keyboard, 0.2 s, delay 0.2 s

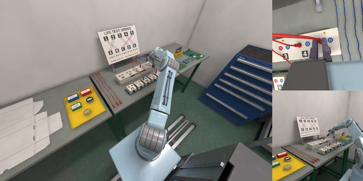R 117 515 915, -41 70 58, 80 -2 59, 11. Base. Camera 1497, 0 74 67, 100 0 0

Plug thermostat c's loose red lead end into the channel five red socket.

> x11
